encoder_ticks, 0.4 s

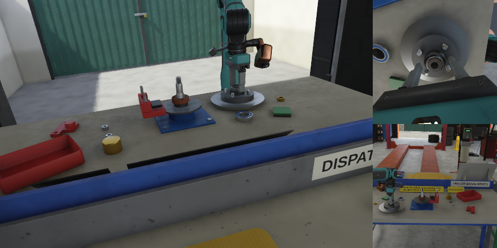R joints 32 -21 125 0 76 -110, 377 -199 63, 0 0 -100, -98 21 0, 67. Camera 1168 -785 371, -82 38 -42, 45 89 -8
2415,1808,3465,2049,2918,795,67

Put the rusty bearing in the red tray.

2484,1839,3362,2049,2990,727,67
